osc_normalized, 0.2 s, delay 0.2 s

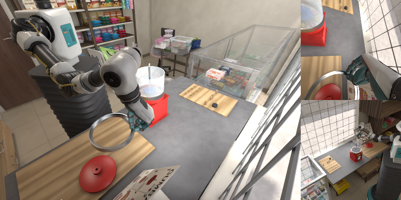R 545 -428 217, -38 -11 -92, 88 27 -40, 0, tips 15 38 124, 23 52 125, 7 53 125, -10 43 56, -22 42 51. Base. Camera 664 -738 584, -15 78 -61, 99 17 -3

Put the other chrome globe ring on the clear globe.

[0.124, 0.221, 0.153, -0.002, 0.000, -0.023, 1.00, 0.000, 0.000, 0.000, 0.004, 0.006, 0.005, 0.000, 0.000, 0.000, 0.000, 0.000, 0.000, 0.000, 0.000, 0.000, 0.000, 0.000, 0.000]
